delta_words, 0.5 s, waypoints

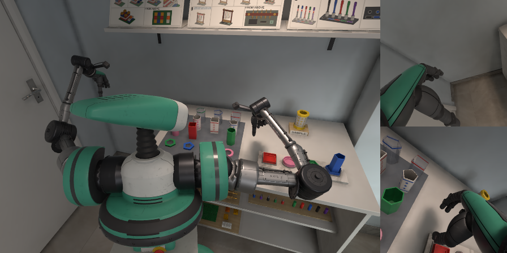R 291 646 837, 1 100 0, 42 0 91, 53, tips 15 13 125, 24 80 125, 6 81 126, -10 40 66, -22 39 59. L -491 498 1044, 0 100 0, 1 0 -100, 96, tips 15 12 123, 21 -106 124, 4 -106 125, -13 -107 122, -28 -104 102. Base. Camera 784, -3 59 81, 100 5 0

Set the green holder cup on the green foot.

R left 106 down 9 away 57 cw 3 tipleft 1 open 1t500500500i500500500m500500500r500500500l500500500 L up 1 tipaway 0 B500500500
